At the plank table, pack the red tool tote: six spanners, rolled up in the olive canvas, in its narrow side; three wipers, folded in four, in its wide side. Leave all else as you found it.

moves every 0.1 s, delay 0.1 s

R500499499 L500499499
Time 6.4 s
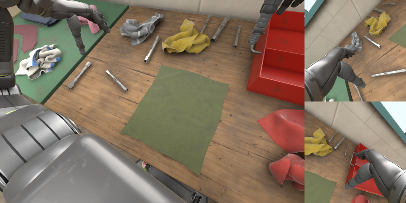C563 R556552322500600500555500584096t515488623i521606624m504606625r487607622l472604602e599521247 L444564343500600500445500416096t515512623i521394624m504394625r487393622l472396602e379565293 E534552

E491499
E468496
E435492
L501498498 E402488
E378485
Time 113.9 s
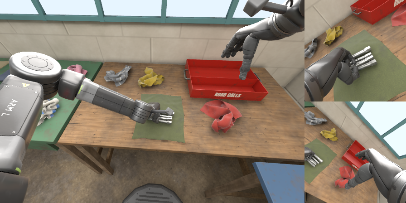C549 R564555336500600500498500600096t515488623i521606624m504606625r487607622l472604602e622546275 L508639342521598496482500402001t517466607i518443608m506456568r490459560l478459555e425551316 E504546

Lt500503501i500498500
Lt500503500i500497500
Lt500505500i499493500m500500501r500500501l500500501
Lt500503500m500500503r500500502l500500502
Lm500500505
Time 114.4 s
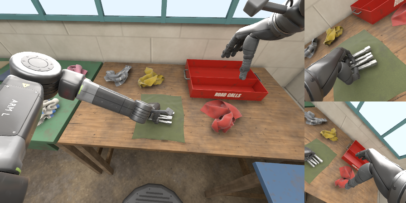C549 R564555336500600500498500600096t515488623i521606624m504606625r487607622l472604602e622546274 L508639342521598496482500402007t517470607i518439608m506456568r490459560l478459555e425551316 E504546

Lr500500502l500500502
Lm500500503r500500502
Lt500500499
Lr500500502l500500501
Lm500500501
Lr500500502
Lr500501502l501501501
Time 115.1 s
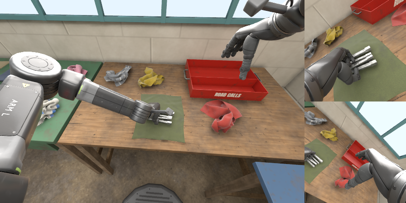C549 R564555336500600500498500600096t515488623i521606624m504606625r487607622l472604602e622546274 L508639342521598496482500402010t517471606i517435608m506457574r490459565l478460558e425551316 E504546

hold
Ll501501501
L499498499
L499495499
L497491500e498492499
L496487501e498487499
L491485502500501501500
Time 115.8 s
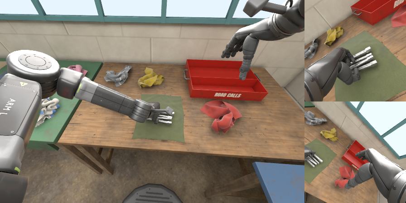C549 R564555336500600500498500600096t515488623i521606624m504606625r487607622l472604602e622546274 L507637342521598496482500402010t517471606i517435608m506457574r490460566l479461560e425550316 E504546

L484485503501503502500
L474485506501505503500t500501500i500499499
L465488509501506505500e468492488
L459491511502508506500i500499500e462498485
L456493512503509507500e462500483
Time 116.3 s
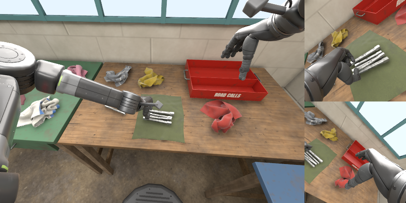C549 R564556336500600500498500600096t515488623i521606624m504606625r487607622l472604602e622546275 L495631346515599497475501403012t517472606i518434607m506457574r490460566l479461560e416544313 E504546

L453495512502509507500t500501500i500499500e463499481
L455494513502508507500e465501480
L456497512502507506500t500501500e470505481
L459500510502506505500e473505481
L462503509501504504500e479505484
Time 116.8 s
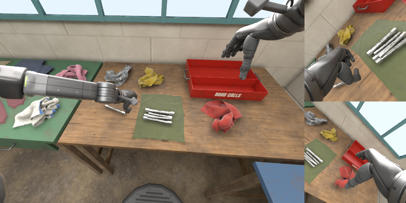C549 R564555336500600500498500600096t515488623i521606624m504606625r487607622l472604602e622546274 L472629353503600499461501408013t517473606i518433607m506457574r490460566l479461560e398544303 E504546

L466507507501503502500e481510485
L468512506e483514486
L470511506e484510486
L471510505
L475511503
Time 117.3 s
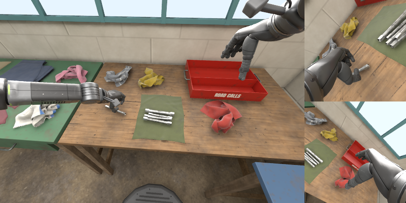C549 R564556336500600500498500600096t515488623i521606624m504606625r487607622l472604602e623546274 L455634357501600500458501409013t517473606i518433607m506457574r490460566l479461560e387548295 E504546

L481507503e493506493
L487505502e494507494
L493502501e496505496
L497499500e499504498
Le499501499
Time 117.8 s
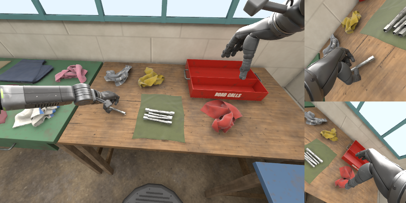C549 R564555336500600500498500600096t515488623i521606624m504606625r487607622l472604602e623546275 L447637359501600500458501409013t517473606i518433607m506457574r490460566l479461560e384551292 E504546

hold
L501500499500500501500
hold
hold
hold
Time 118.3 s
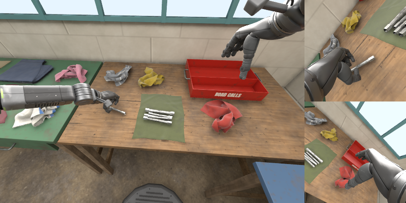C549 R564555336500600500498500600096t515488623i521606624m504606625r487607622l472604602e622546275 L447637359500600500458500409013t517473606i518433607m506457574r490460566l479461560e384551292 E504546

hold
hold
hold
L501499499
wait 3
L499502499
L499506499
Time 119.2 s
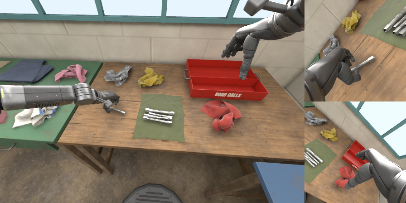C549 R564555336500600500498500600096t515488623i521606624m504606625r487607622l472604602e622546275 L447637359500600500458500409013t517473606i518433607m506457574r490460566l479461560e384551292 E504546

L499510499
L500512499
L500512499
L500510499
L500506499
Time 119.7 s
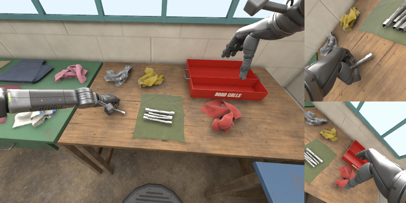C549 R564555336500600500498500600096t515488623i521606624m504606625r487607622l472604602e622546275 L447643358500600500458500409013t517473606i518433607m506457574r490460566l479461560e384554292 E504546

L500503500
hold
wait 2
Lt500495501i500504501
hold
Lt500496500i500505500
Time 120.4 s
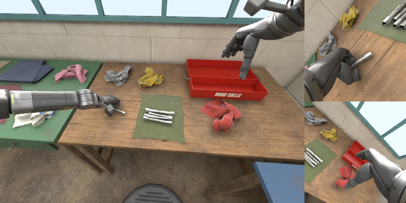C549 R564555336500600500498500600096t515488623i521606624m504606625r487607622l472604602e622546275 L447644359500600500458500409012t517472606i518434607m506457574r490460566l479461560e385556293 E504546

L500500498i500505500
Lt500499500i500505500
Lt500498500i500502500
Lt500501499r500500499
Lt501499498i501503498m500500498r500500498l500500498
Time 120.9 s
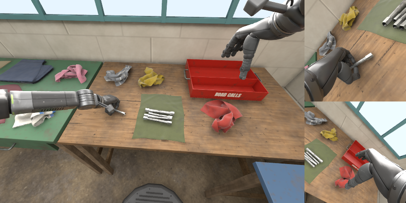C549 R564555336500600500498500600096t515488623i521606624m504606625r487607622l472604602e622546275 L447644359500600500458500409005t517468607i518439608m506457574r490460566l479461560e385556293 E504546

Lt501497498i501505498m500500497r500500497
Li501504498m500500497r500500497l501500497
Lt500495499i500505499m500500497r500500497
Lm500500497r500500497l501500498
Lt500495498m500500497r500500497l500500498
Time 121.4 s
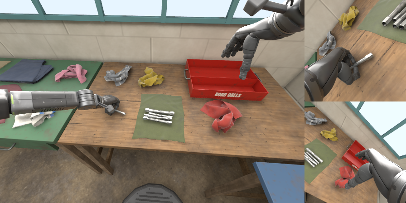C549 R564555336500600500498500600096t515488623i521606624m504606625r487607622l472604602e622546275 L447644358500600500458500409004t518467606i518441607m506457570r491460562l479461556e385556293 E504546

Li501505498m500500497r500500497l500500498
Lm500500497r499500497l500500498
hold
L500499499m500500497r500499498l500499498
L500497499
L500495499
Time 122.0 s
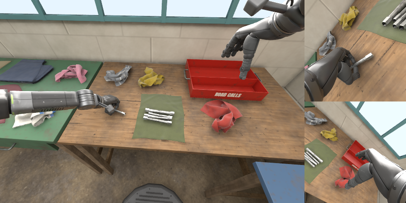C549 R564555336500600500498500600096t515488623i521606624m504606625r487607622l472604602e622546275 L447644359500600500458500409003t518467606i518441608m506456565r490460558l479460553e385556293 E504546

L500493500m500499499r499499499l500499499
L501490499
L503487499
L506485499i501506498m500499499r500499499l500499499
L508483499
